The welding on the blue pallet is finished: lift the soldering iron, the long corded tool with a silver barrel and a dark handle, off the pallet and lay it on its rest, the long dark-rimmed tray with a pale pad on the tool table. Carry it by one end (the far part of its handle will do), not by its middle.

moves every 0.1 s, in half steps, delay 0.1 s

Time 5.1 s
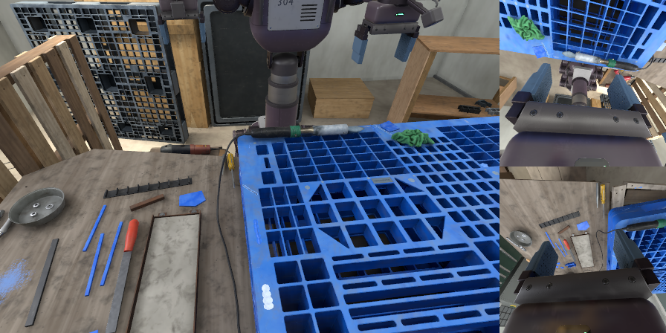C540 R454556458500600500600500510094e398495523 L574555410500600500400500490094e641520464

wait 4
Re496512500
Re492520498
Re492522496
Re492522498 L500496500
Re492526496
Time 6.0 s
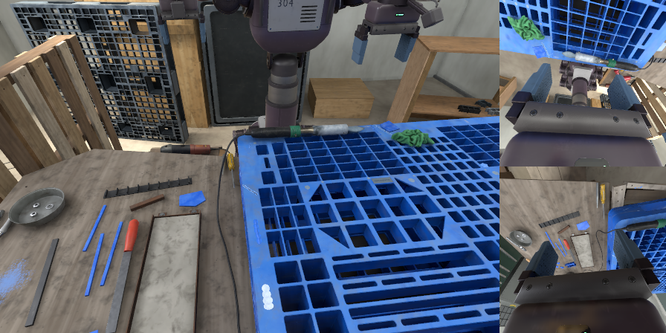C540 R454556458500600500600500510094e397499522 L574555409500600500400500491094e641521464

Re492528494
R502500498
Re504500502 Le502506496
hold
R500498500e516480512 Le502510494
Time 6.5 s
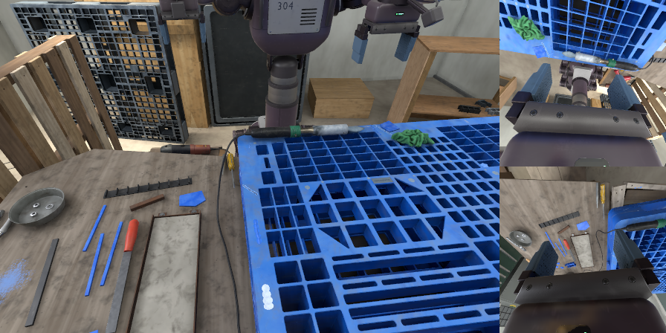C540 R454556458500600500600500510094e396502522 L573555410500600500400500491094e642522463

Re518476514
Re518480512
hold
Re514490508 Le502510494
Re516490510 L498498500e502512492
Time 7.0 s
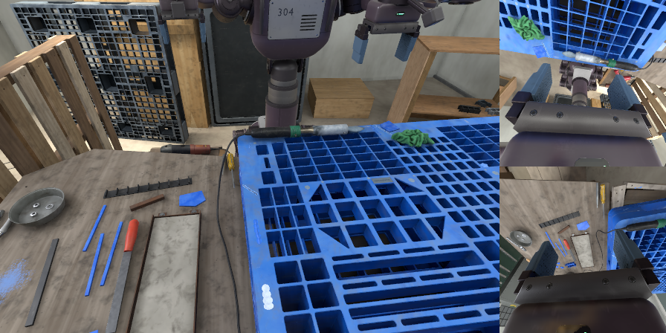C540 R454555458500600500600500510094e400498525 L574554410500600500400500490094e642524461

Re516492510 Le502514490
Re514494510 Le502508492
Re512498510 Le504508492
hold
Re512498508 Le502510492
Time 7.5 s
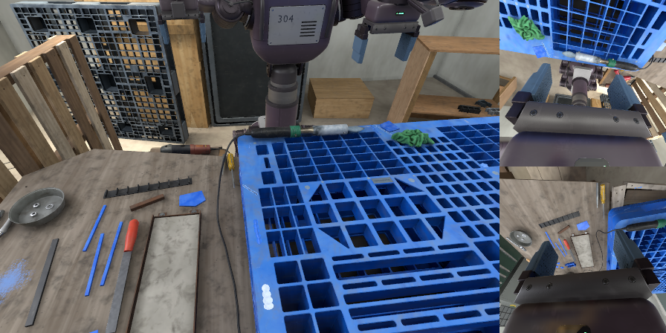C540 R454556458500600499600500510094e403497527 L574554410500600500400500490094e643527459

Re514498510 Le502512490
Re514502508 Le504516490
hold
Re510502508 Le502510492
hold
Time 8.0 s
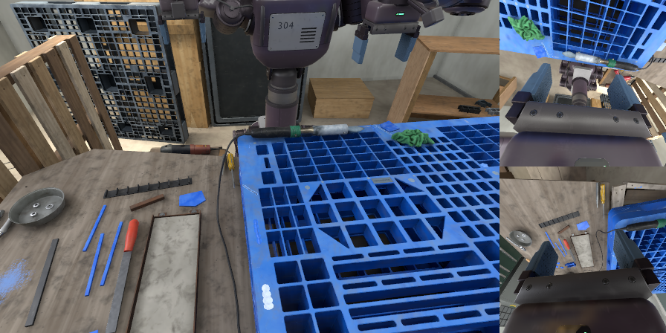C540 R454556458500600500600500510094e406497530 L574554410500600500400500491094e644529457

Re512506508 Le502514490
R500500496 L500500496
Re510506506 Le502512490
hold
Re508506506 Le502510492
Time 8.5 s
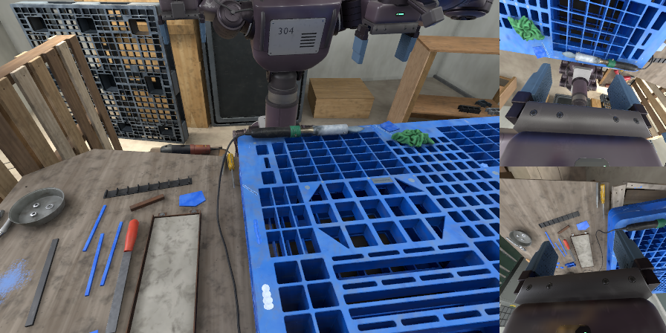C540 R454556458500600499600500510094e409498531 L574554410500600500400500491094e644532455

hold
Re506506504 Le502510492
hold
hold
Re504502502 Le502504496
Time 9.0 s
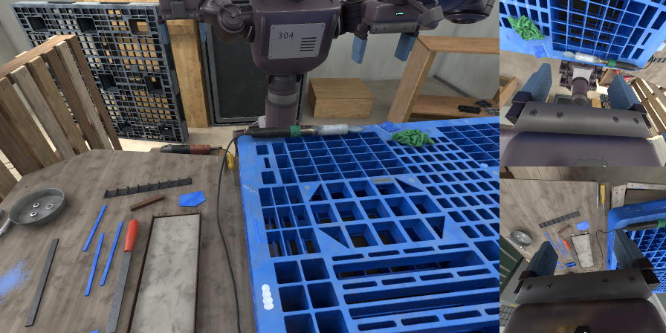C540 R454556458500600499600500510094e410499532 L574555410500600500400500490094e645533454

L500504500
hold
hold
R498500502 L500498502
hold
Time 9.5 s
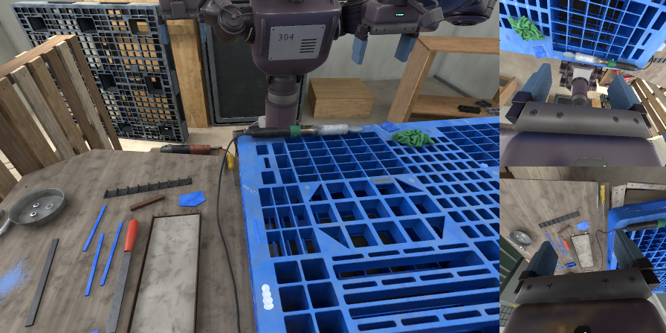C540 R454556458500600499600500510094e411499533 L574555410500600500400500491094e645534454

hold
hold
hold
R500504500 L500504500
R500516496502500500500e498520490 L500520496502500500500e500536484
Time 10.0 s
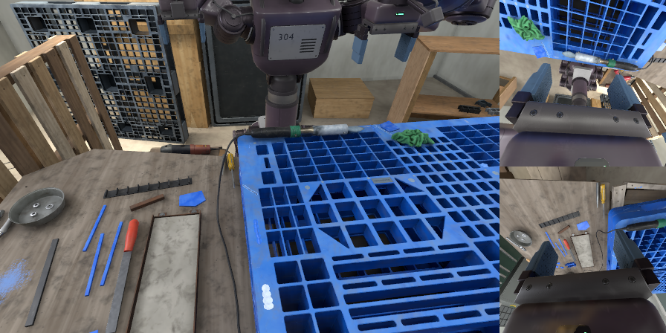C540 R454556458500600499600500510094e411499532 L574555410500600500400500491094e645534454

R502534492504500500500e500538486 L500542492504500500500e502570466
R502550488504500500500e508548490 L500560488e505592456
R502556490502500500500e512546498 L500562490502500500500e507594456
R502552500e514544502 L500554500e506586460
R500544504500500500500e510548504 L498544504500500500500e506572464
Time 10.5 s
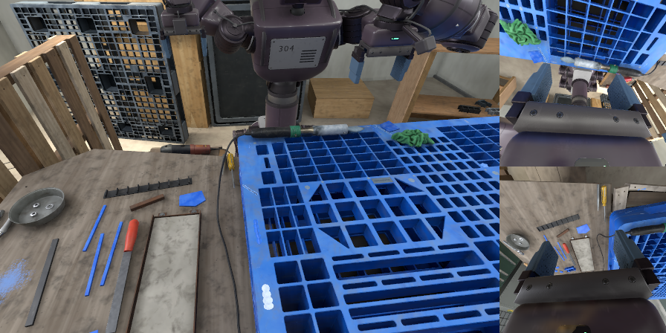C540 R454567456500600502600500510094e412510530 L574568408499600502400500490094e646556443

R498542500502500500500e500562498 L500542500e504566464
R498546498504500500500e484580490 L500544498502500500500e506562464
R498546502504500502500e478588488 L500538500e508552466
R500542504e476594488 L498532504e508542470
R500534504500500500500e474602490 L500530506498500500500e508536470
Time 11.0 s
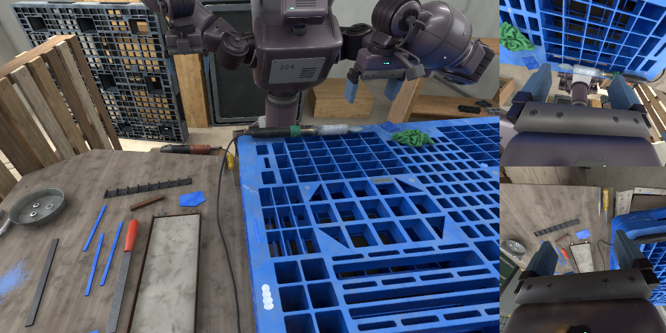C540 R454579456499600504600501509094e409531528 L574579408499600503400500491094e648571435

R502528502494498498500e472616492 L500530504e508534472
R502520504e478612494 L498520506498500500500e504530472
R500510508494500500500e486582496 L498504508496500500500e502516478
R500500506e494540500 L500494508
Re498508500
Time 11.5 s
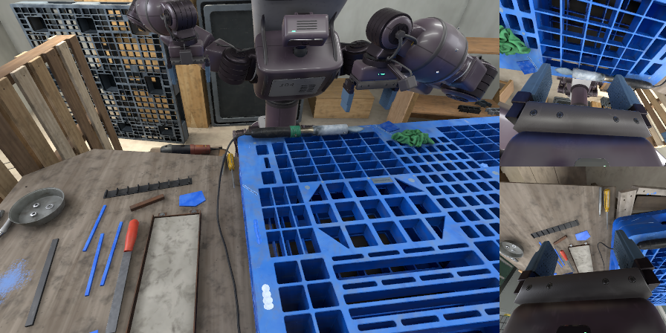C540 R454585457500600500600500510094e404554527 L574584409500600500400500490094e649577429

hold
hold
hold
R504502498502502498500e494502488
R510502496504506496500e488506476
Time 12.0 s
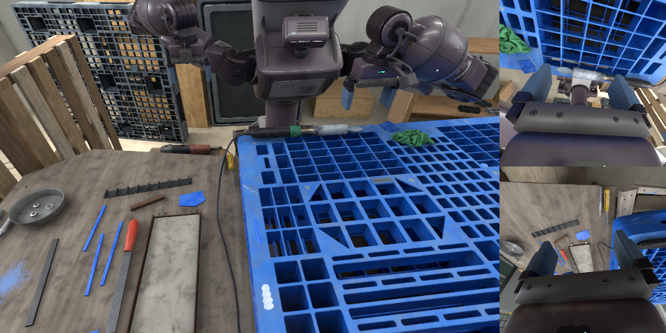C540 R454584458500600500600500510094e404554526 L574583410499600500400499490094e649577429

R520506490508514494500e483506458
R528510484510520492500e487498450
R538510482514526490500e491488446
R542510483516530488500
R546512479516530486500
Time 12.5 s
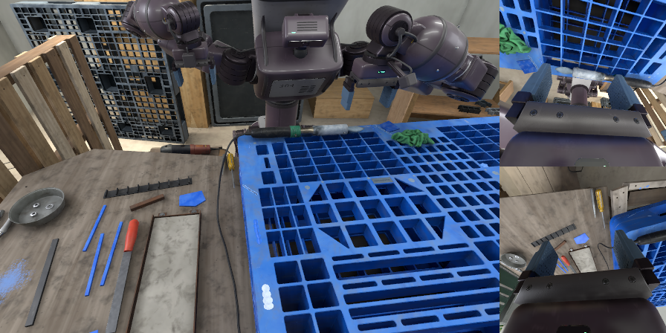C540 R461586455508599508599493492094e401552514 L574583410499600500400499490094e649577429

R546512477516530486500
R546510479516532486500
R546510479516532486500
R546512477516530486500
R546512477516530486500
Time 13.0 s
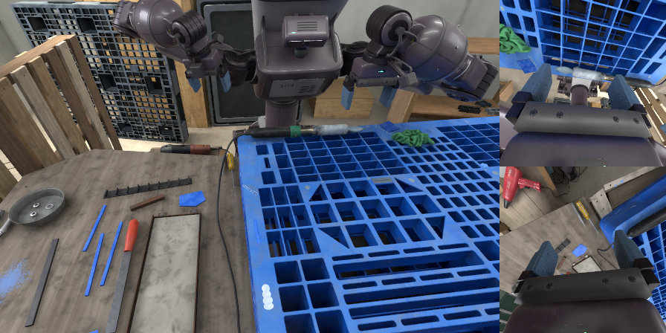C540 R473589449524595519592484463094e400551498 L574583410499600500400499490094e649577429

R544512477514532486500
R544510479514532486476
R546510479516530486500
R546512477516530486500
R546514475516530484500
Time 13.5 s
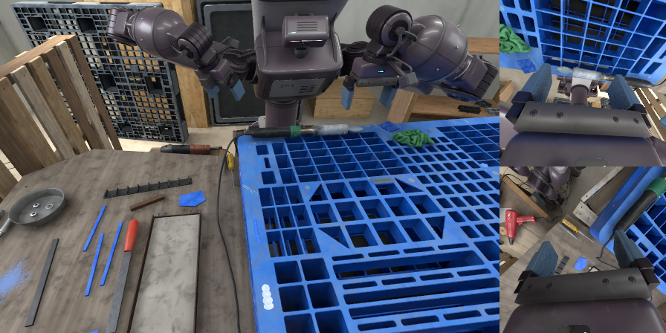C540 R485592443541588523575482437094e399555486 L574583410499600500400499490094e649577429

R546512477516532484500
R544512477516532486500
R544512477516532486500
R544514475514530486500
R544514477514530486500
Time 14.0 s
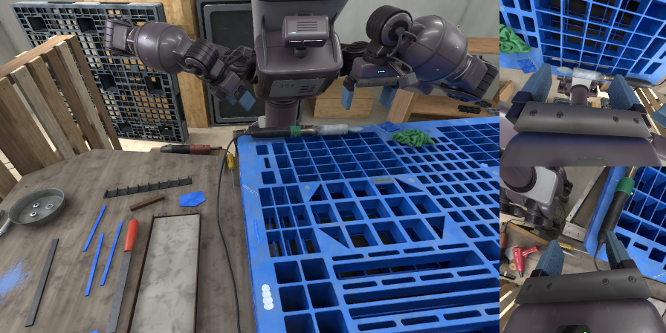C540 R497595436558578521551485416070e399561475 L574584410499600500400499490094e649577429

R544514477516530486500
R544514477516532486500
R544516475516532486500
R542516475516530486500
R538516478514526488500
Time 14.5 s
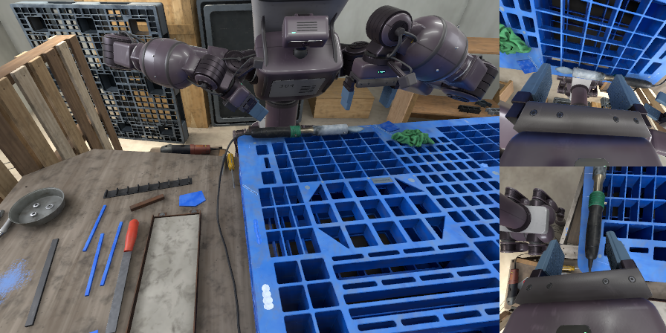C540 R509599430572568514524494403070e400569465 L574584410499600500400499490094e649577429

R532512482510524490500
R522508488508518494500
R512506492504510496500
R506504496502504498500
hold
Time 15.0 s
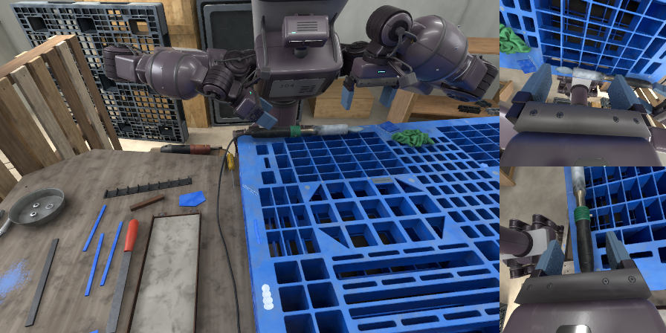C540 R515602426578562507508500400070e401573460 L574584410499600500400499490094e649577429

hold
hold
R498508502
R496520504
R496536504
R496548504500502500500
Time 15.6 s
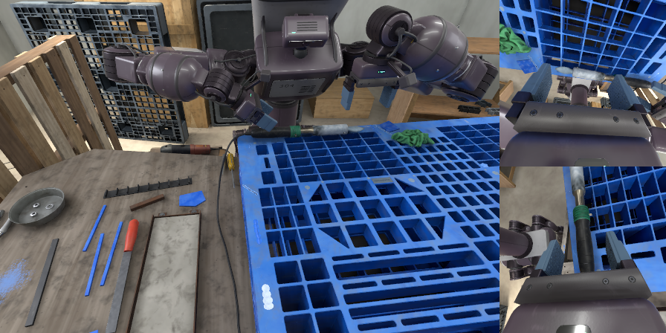C540 R515604427578562507508501400070e401573461 L574584410499600500400499490094e649577429

R498548504
R498540504
R500528502
R500518500
R500510500
